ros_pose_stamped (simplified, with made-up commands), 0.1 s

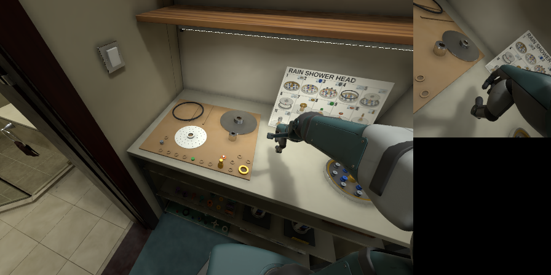R 503 23 94, 0 -1 -100, 100 3 0, 13, tips 18 27 106, 17 67 108, 6 43 74. Base. Camera 18 193 581, 68 17 -71, 24 -97 0
pose: {position: {x: 0.5029, y: 0.0228, z: 0.0942}, orientation: {x: 0.697, y: 0.717, z: -0.004, w: 0.002}}
gripper: {position: 0.0132}
thumb: {thumb_x: 0.0178, thumb_y: 0.0272, thumb_z: 0.1061}
index: {index_x: 0.0173, index_y: 0.0674, index_z: 0.1080}
middle: {middle_x: 0.0060, middle_y: 0.0434, middle_z: 0.0742}
base: {forward: 0.0000, left: 0.0000, turn_left: 0.000}

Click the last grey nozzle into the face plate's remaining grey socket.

pose: {position: {x: 0.5018, y: 0.0815, z: 0.0901}, orientation: {x: 0.652, y: 0.758, z: 0.002, w: 0.001}}
gripper: {position: 0.0133}
thumb: {thumb_x: 0.0177, thumb_y: 0.0270, thumb_z: 0.1061}
index: {index_x: 0.0171, index_y: 0.0668, index_z: 0.1082}
middle: {middle_x: 0.0058, middle_y: 0.0437, middle_z: 0.0743}
base: {forward: -0.0001, left: 0.0000, turn_left: 0.000}
